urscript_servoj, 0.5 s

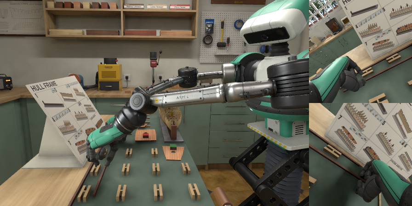R joints 93 16 -98 63 55 -59 64, 684 -44 8, 3 0 -100, 100 -6 3, 5, tips 17 33 106, 18 61 108, 6 43 74, -10 40 66, -22 39 60. L joints 101 42 -105 73 77 -38 42, 696 212 51, 9 -17 -98, -100 2 -9, 4, tips 15 -33 124, 15 -61 126, 7 -43 75, -10 -40 66, -21 -39 59. Torso joints 245. Base. Camera 597 786 335, -9 -98 -19, -100 9 1
servoj([1.6144, 0.2745, -1.7055, 1.1051, 0.9612, -1.0216, 1.1234]) # right
rq_move(243) # right
set_thumb([0.017, 0.033, 0.106]) # right
set_index([0.018, 0.061, 0.108]) # right
set_middle([0.006, 0.043, 0.074]) # right
set_ring([-0.010, 0.040, 0.066]) # right
set_little([-0.022, 0.039, 0.060]) # right
servoj([1.7636, 0.7348, -1.8405, 1.2743, 1.3480, -0.6701, 0.7348]) # left
rq_move(243) # left
set_thumb([0.015, -0.033, 0.124]) # left
set_index([0.015, -0.061, 0.126]) # left
set_middle([0.007, -0.043, 0.075]) # left
set_ring([-0.010, -0.040, 0.066]) # left
set_little([-0.021, -0.039, 0.059]) # left
set_torso([0.245])
set_base([0.000, 0.000, 0.0000])

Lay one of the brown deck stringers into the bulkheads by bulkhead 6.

servoj([1.6179, 0.2725, -1.7259, 1.1067, 0.9567, -1.0112, 1.1382]) # right
rq_move(244) # right
set_middle([0.007, 0.043, 0.073]) # right
set_ring([-0.009, 0.040, 0.066]) # right
set_little([-0.021, 0.039, 0.060]) # right
servoj([1.7420, 0.7306, -1.8443, 1.2684, 1.3304, -0.6502, 0.7460]) # left
rq_move(242) # left
set_ring([-0.010, -0.040, 0.067]) # left
